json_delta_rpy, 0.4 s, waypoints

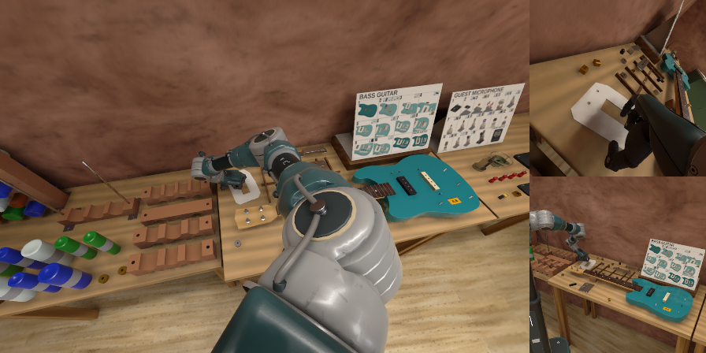R 487 -418 19, -1 1 -100, -53 -85 0, 31, tips 16 15 107, 16 79 108, 6 44 74, -10 40 66, -21 39 60. Base. Head -57 53. Camera 95 -67 769, 33 -51 -80, -84 -54 0

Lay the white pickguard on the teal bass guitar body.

{"arm": {"position": {"x": 1.1, "y": -5.6, "z": -17.7}, "rotation": {"roll": -0.3, "pitch": -0.3, "yaw": 0.0}, "thumb": {"thumb_x": -0.4, "thumb_y": -0.6, "thumb_z": 0.6}, "index": {"index_x": 0.0, "index_y": 0.1, "index_z": 0.0}, "middle": {"middle_x": 0.0, "middle_y": 0.0, "middle_z": 0.5}, "ring": {"ring_x": -0.8, "ring_y": 0.1, "ring_z": 0.5}, "little": {"little_x": 0.4, "little_y": 0.0, "little_z": -0.4}}, "base": {"forward": -0.1, "left": -0.1, "turn_left": 0.0}, "head": {"pan": 0.1, "tilt": 0.0}}
